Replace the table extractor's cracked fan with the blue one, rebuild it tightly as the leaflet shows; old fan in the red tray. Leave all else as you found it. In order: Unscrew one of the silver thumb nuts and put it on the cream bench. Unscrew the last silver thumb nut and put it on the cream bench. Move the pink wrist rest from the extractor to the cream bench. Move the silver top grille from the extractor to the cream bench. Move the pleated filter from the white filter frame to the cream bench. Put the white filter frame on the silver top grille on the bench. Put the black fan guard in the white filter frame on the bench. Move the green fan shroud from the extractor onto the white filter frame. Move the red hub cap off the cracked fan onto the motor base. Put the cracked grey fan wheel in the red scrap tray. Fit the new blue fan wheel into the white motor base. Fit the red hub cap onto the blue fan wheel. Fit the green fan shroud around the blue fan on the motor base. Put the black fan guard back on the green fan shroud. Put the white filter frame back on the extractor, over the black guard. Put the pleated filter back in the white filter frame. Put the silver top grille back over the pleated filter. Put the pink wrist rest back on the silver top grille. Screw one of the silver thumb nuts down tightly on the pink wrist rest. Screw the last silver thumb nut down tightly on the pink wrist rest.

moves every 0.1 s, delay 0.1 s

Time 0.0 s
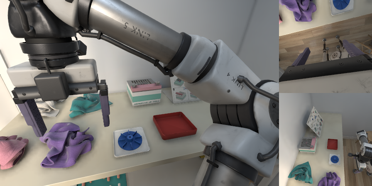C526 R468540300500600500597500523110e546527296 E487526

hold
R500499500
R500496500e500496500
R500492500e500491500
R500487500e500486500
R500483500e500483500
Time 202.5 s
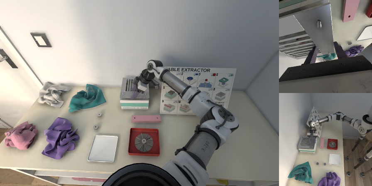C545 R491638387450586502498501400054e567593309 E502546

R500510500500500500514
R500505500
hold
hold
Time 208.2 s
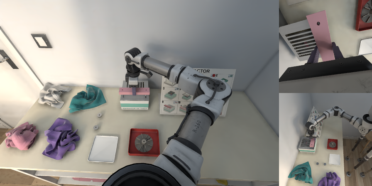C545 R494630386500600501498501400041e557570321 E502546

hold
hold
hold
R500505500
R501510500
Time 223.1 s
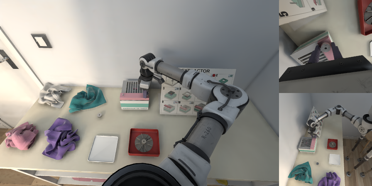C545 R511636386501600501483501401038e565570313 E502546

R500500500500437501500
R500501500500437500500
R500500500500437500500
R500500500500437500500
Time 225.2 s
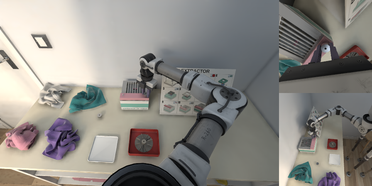C545 R511636386500600501560500420027e565571313 E502546

R499500500499564500500e499500501
R499500500499563500500
R499500500499563500500
R499500501499563500500
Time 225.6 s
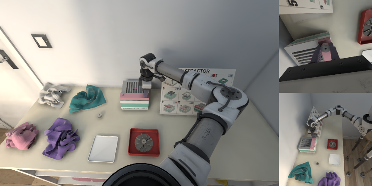C545 R512636385500600501486501401027e565571313 E502546

R499500501499563500500
R499500501500563500500e500500500
R499500501500564500500
R500500501500564500500
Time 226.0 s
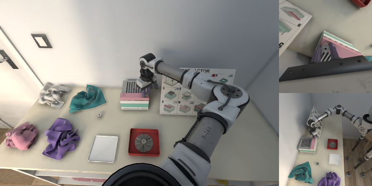C545 R511636385501600501414501448027e565570313 E502546

R500500501500563500500
R500500501500563500500
R500500501499563500500
R500501501499563500500
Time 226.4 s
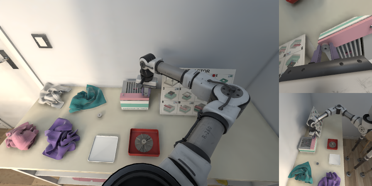C545 R511636385500600501406500534027e565569313 E502546

R500501501499563500500
R501501501500564499500
R501501501499564499500e499496500
R501501501499562499500
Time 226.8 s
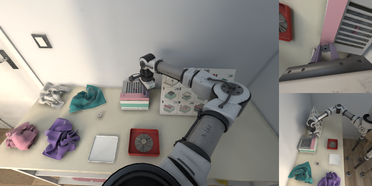C545 R511636385500600501478499598027e565566313 E502546

R501501500499555499500
R501501500499545500511
R501501500499528500500
R501501500499512500500
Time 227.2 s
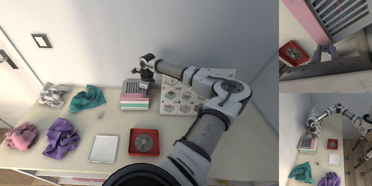C545 R511636386500600501543499590027e564564313 E502546

hold
hold
R500499500500500500500
hold
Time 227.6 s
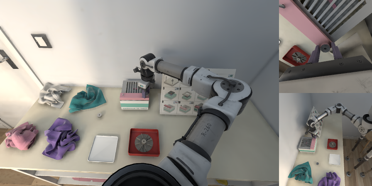C545 R511636386500600500552500585038e564564313 E502546

R500500500
hold
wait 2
R500500500500483500500
R500500500500465500500
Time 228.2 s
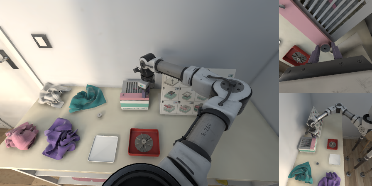C545 R511636386500600500546500589038e564564313 E502546

R500500500500450500500
R500500500500442500500
R500500500500438500500e502507499
R500500500501437500500
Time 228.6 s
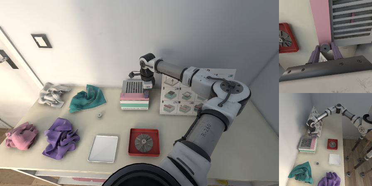C545 R511636386501600500481500598038e564565314 E502546

R500500500501437501500
R500500500500437500500
R500500500500437500500
R499500500500437500500
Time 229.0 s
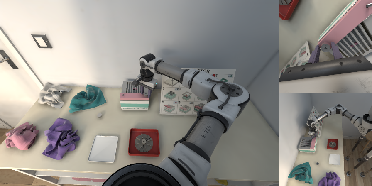C545 R511636386501600500412500548038e565568313 E502546

R500500500500437501500
R500500500500437500500
R500500500500437500500
R500500500500436500500
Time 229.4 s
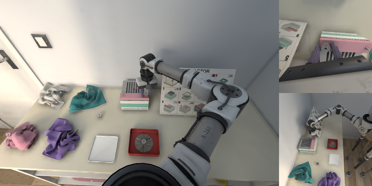C545 R511636385501600500408501462038e565569313 E502546

R500500500500436501500e501508500
R500500500500437501500
R500500500500437501500
R500500501501437500500
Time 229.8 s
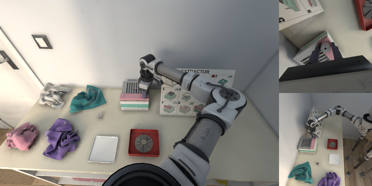C545 R511637385500600500483500401038e565573313 E502546

R500499500501437500500
R500500500500437500500
R500500500500437500500
R500500500500437500500
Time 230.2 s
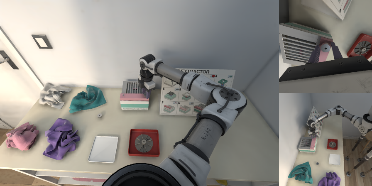C545 R511637386501600500557500418038e565573313 E502546

R500500500500437500500
R500500500500438500500e500505500
R500500500500444500500
R500500500500455500479
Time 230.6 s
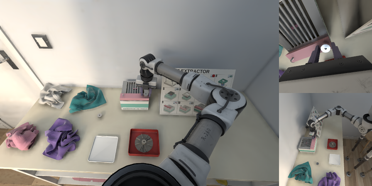C545 R511636386501600501600499491038e565572313 E502546

R500499500500473500500
hold
hold
hold
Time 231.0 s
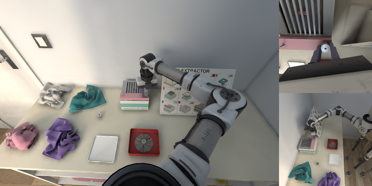C545 R511636385500600501597499524027e565573313 E502546

hold
R500501500500503500490
R500501500500516500500
R500501500500533500500
R500501500499548500500
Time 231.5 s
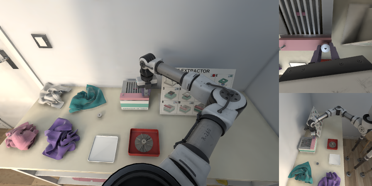C545 R511636386501600501600499509027e565573313 E502546

R500501500499558500500
R500501500500562500500
R500501500500563500500
R500501500500563500500
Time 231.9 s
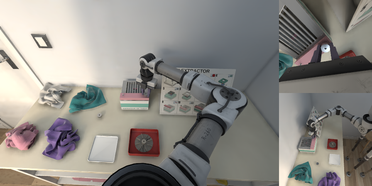C545 R511636386500600501582500443027e565572313 E502546

R500501500500563500500e500501500
R500501500499563500500
R499501500499564500500
R499501501499564500500
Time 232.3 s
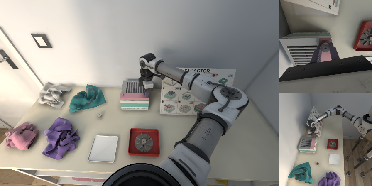C545 R511636385500600501508501400027e565571313 E502546

R499501501499563500500
R500501501499563500500
R500501501499563500500e500500500
R500501501499563500500
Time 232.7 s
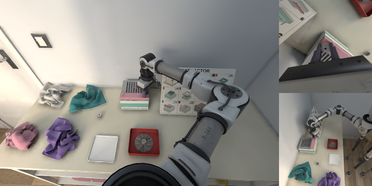C545 R511636385500600501420501440027e565569313 E502546

R500501501500564500500
R500501501500564500500
R500501501499563500500
R500501501499563500500
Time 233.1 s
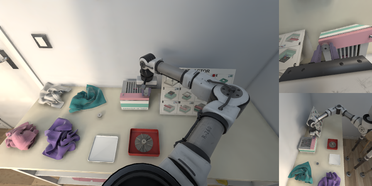C545 R511636385500600501401500514027e565569313 E502546

R500501501500563500500e499499501
R500501501500563499500
R500501501499564499500
R501501501499564499500
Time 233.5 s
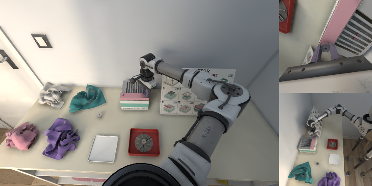C545 R511636385500600501448499585027e565568313 E502546

R501501501499562499500
R501501500499555499500
R501501500499545500511
R501501500499528500500
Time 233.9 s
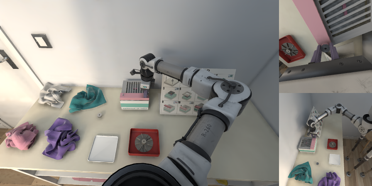C545 R511636386500600501530499595027e564565313 E502546

R501501500499512500500
hold
hold
R499500500500500500500
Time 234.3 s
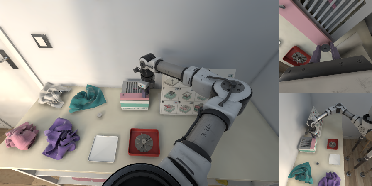C545 R512636385500600501553499585038e564564313 E502546

R499500500
hold
hold
R500500500500483500500
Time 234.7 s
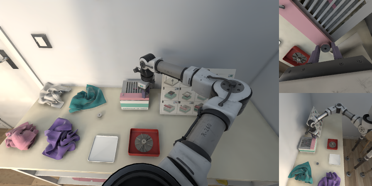C545 R511636386500600501553499585038e564564313 E502546

R500500500500465500500
R500500500500450500500e501507500
R500500500500442500500
R500500500500438500500
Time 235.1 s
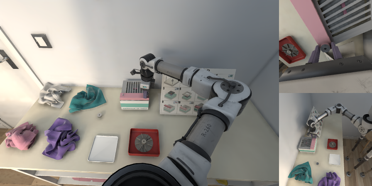C545 R511636386500600501514499599038e564566313 E502546

R500499500500437500500
R500500500500437500500
R500500500500437500500
R500500500500437501500
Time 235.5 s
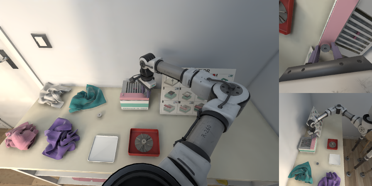C545 R511636385501600500433500574038e564567314 E502546

R500500500500437501500
R500500500501437501500
R500500500501437500500
R500500500500437500500
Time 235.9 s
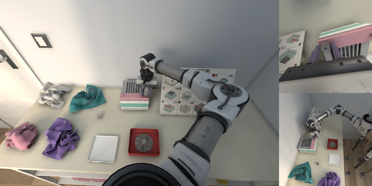C545 R511636385500600500400500495038e565569313 E502546

R500500500500436500500
R500500500500436500500
R500500500500437500500
R500500500500437500500
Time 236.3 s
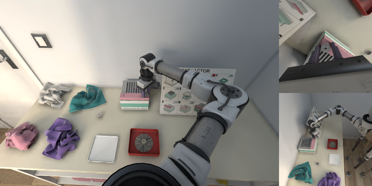C545 R511636385501600500442501419038e565570313 E502546

R500500500500437501500
R500500500500437501500
R500500500500437500500
R500500500500437500500
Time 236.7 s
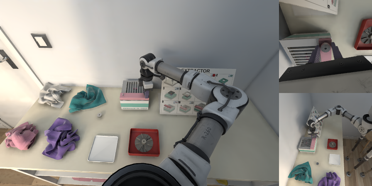C545 R511636385500600500526500403038e565571313 E502546

R499500500500437500500e501506499
R500500501500437500500
R500500500500438500500
R500500500500445500500
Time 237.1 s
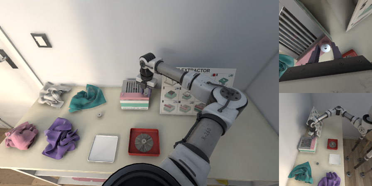C545 R511635385501600501591500459038e565572313 E502546

R500500500500455500479
R500500500500473500500
R500500500500489500500
hold
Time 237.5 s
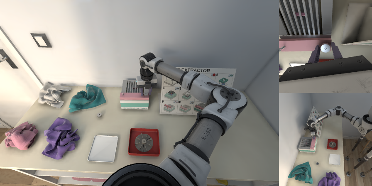C545 R511635385501600501597499522027e565572313 E502546

hold
hold
R500500500500503500490
R500500500500516500500
R500500500500533500500
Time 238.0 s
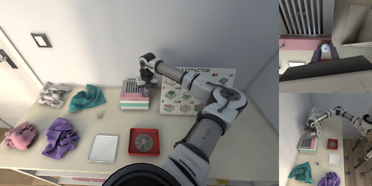C545 R511635385501600501598499520027e565572313 E502546

R500500500500548500500
R500500500500557500500
R500500500500562500500
R500500500500563500500e501500499
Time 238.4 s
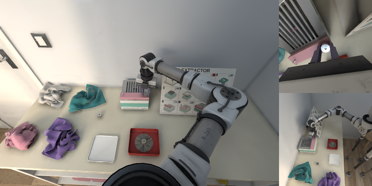C545 R511635385501600501593500462027e565571313 E502546

R500500500500563500500
R500500500500563500500
R499500500499564500500
R499500500499564500500
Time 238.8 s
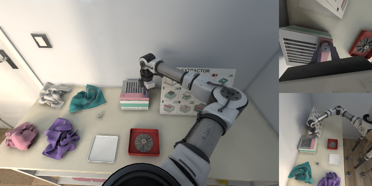C545 R512636385501600501519501402027e565571313 E502546

R499500500499563500500
R499500501499563500500e499500501
R499500501499563500500
R500500501500563500500
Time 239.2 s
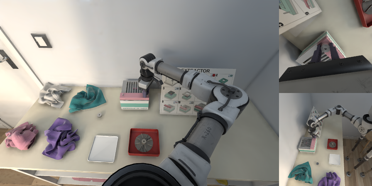C545 R511636385501600501444501417027e565570313 E502546

R500500501500563500500
R500500501500564500500
R500500501500564500500
R500500501500563500500
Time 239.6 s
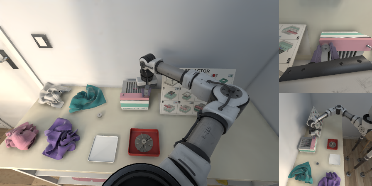C545 R511636385500600501400500503027e565569313 E502546

R500500501500563500500e499499501
R500501501499563500500
R500501501499564500500
R500501501499564500500
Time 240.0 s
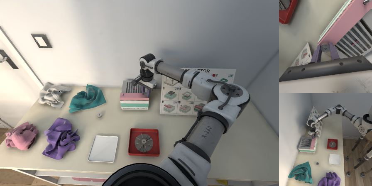C545 R511636385500600501439500579027e565568313 E502546

R501501501499563499500
R501501501499562499500
R501501500499555500500e499498501
R501501500499545500511
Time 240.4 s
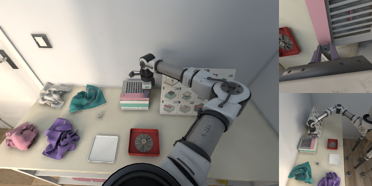C545 R511636386500600501511499599027e564566314 E502546

R501501500499527500500
R501501500499512500500
hold
hold
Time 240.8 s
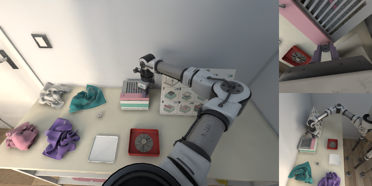C545 R511637386500600501552499585028e564565313 E502546

R499500500500500500500
hold
hold
hold
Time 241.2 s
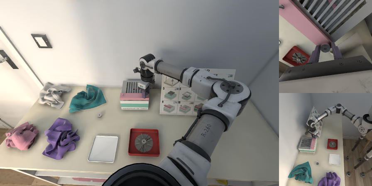C545 R511637386500600501553499585038e564565314 E502546

R500500500500483500500
R500500500500465500500
R500500500500450500500
R500500500500442500500
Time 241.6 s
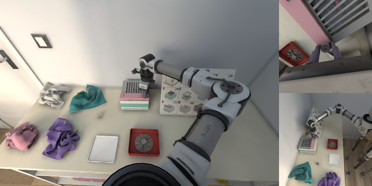C545 R511637386501600501532499595038e564566314 E502546

R500499500500438500500
R500499500500437500500
R500500500500437500500
R500501500500437501500e501508500
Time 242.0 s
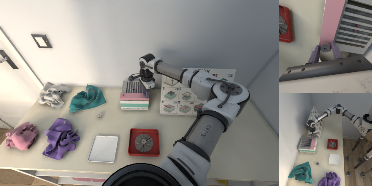C545 R511637386501600500451500587038e564567314 E502546

R500500500500437501500
R501500500500437500500
R500500500501436500500
R500500500500436500500
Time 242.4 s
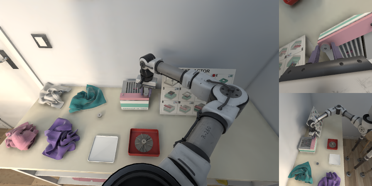C545 R511637385501600500401501517038e565569313 E502546

R500500500500437501500
R500500500500437501500
R500500500500437500500
R500500500500437500500
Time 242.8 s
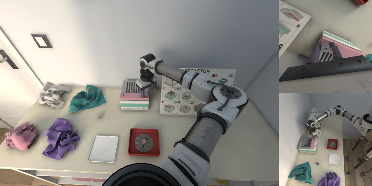C545 R511637385500600500425500434038e565570313 E502546

R499500500500437500500
R500500500500437501500
R500500500500437501500
R500500500500437500500
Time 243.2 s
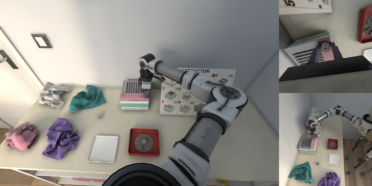C545 R511637385501600500504500400038e565571313 E502546

R500500500501437500500
R500500500500437500500e501504499
R500500500500437500500
R500500501500438500500
